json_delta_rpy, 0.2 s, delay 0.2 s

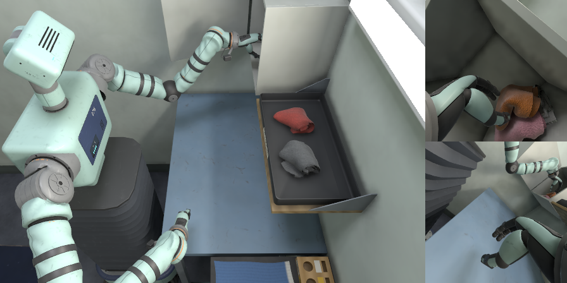R 340 -176 102, 4 20 -98, 18 96 21, 40, tips 13 13 104, 17 65 105, 4 66 105. L 647 380 436, 69 2 -73, -72 -15 -68, 38, tips 13 -14 104, 18 -64 105, 3 -64 105. Base. Camera 468 -588 1072, -2 63 -77, 100 1 -2

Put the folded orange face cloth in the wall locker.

{"left": {"position": {"x": -11.1, "y": -0.9, "z": 6.6}, "rotation": {"roll": 1.0, "pitch": 0.3, "yaw": 0.0}}}
